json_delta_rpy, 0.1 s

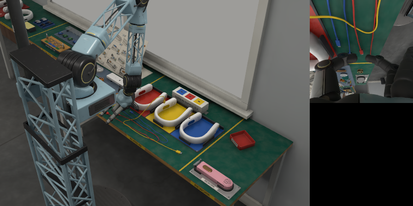R 418 180 40, -7 35 -94, -100 -2 6, 20, tips 0 -23 158, 30 124 157, 0 21 160, -30 125 157. Base. Camera -637 -1230 1489, 54 57 -62, 73 -68 0

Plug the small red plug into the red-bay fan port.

{"arm": {"position": {"x": 0.0, "y": 0.7, "z": -2.2}}}
